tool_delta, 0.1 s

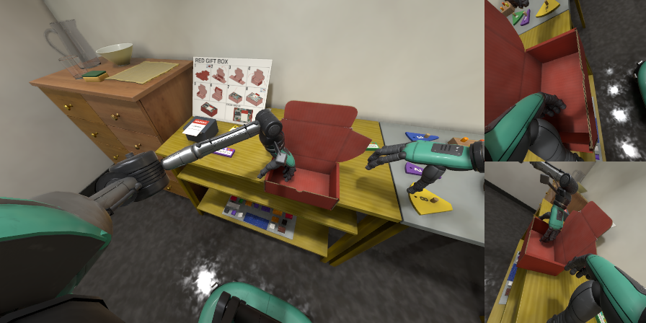R 364 372 256, -11 98 14, -71 -18 69, 89, tips 15 -5 124, 21 99 125, 4 98 125, -12 99 122, -28 99 105. L 76 467 343, -36 93 -4, -92 -36 -12, 89, tips 15 5 124, 21 -99 125, 4 -98 125, -13 -99 121, -28 -98 105. Base. Camera 1222, -6 74 67, 100 8 0

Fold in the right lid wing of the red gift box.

R471493498486499510499t500500500r500500500l500500500 L500501511495501500501t500499500i498500500m501498501r500501500 B500500500
